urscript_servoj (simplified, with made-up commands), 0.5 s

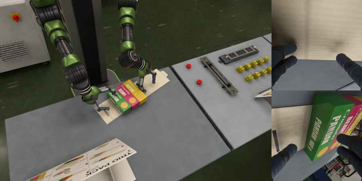R joints -1 -1 84 7 -54 -102, 535 -107 54, 25 71 -66, -44 69 57, 65, tips 0 -41 146, 12 40 146, -12 41 147. L joints -26 8 70 -48 -93 -40, 527 139 27, 38 16 -91, -21 97 8, 64, tips 0 41 145, 12 -40 147, -12 -40 147. Torso joints 816. Base. Camera 986 -289 857, -46 34 -82, 50 86 8
right: servoj([-0.0090, -0.0134, 1.4581, 0.1200, -0.9461, -1.7842])
right: rq_move(124)
right: set_thumb([0.000, -0.041, 0.146])
right: set_index([0.012, 0.040, 0.146])
right: set_middle([-0.012, 0.041, 0.147])
left: servoj([-0.4610, 0.1476, 1.2141, -0.8367, -1.6237, -0.6913])
left: rq_move(125)
left: set_thumb([0.000, 0.041, 0.145])
left: set_index([0.012, -0.040, 0.147])
left: set_middle([-0.012, -0.040, 0.147])
set_torso([0.816])
set_base([0.000, 0.000, 0.0000])

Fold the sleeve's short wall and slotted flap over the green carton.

right: servoj([0.0562, -0.0111, 1.4584, -0.0279, -0.9228, -1.7488])
right: rq_move(125)
left: servoj([-0.4655, 0.1578, 1.1852, -0.8441, -1.6227, -0.6771])
left: rq_move(114)
left: set_index([0.012, -0.052, 0.148])
set_base([0.000, 0.000, -0.0002])
